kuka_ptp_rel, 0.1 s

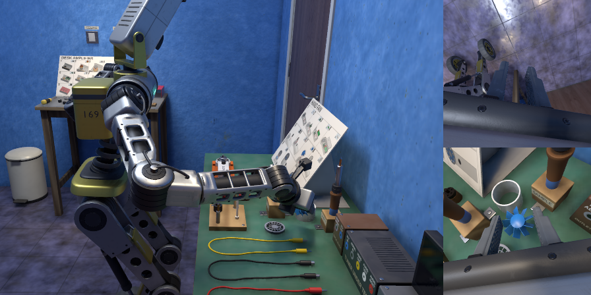R joints 36 65 -42 90 -76 47 -47, 529 -305 74, 51 57 -64, 75 -66 1, 46. L joints -63 9 103 113 -109 115 75, -118 534 113, 0 0 -100, 65 76 0, 27. Torso joints 378. Base. Camera 217 -1203 570, 9 94 -33, 100 -9 2

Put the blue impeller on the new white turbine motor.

R: PTP_REL {A1 2.17, A2 0.75, A3 0.35, A4 2.52, A5 -0.63, A6 2.05, A7 3.02}
R: GRIP(44.7)
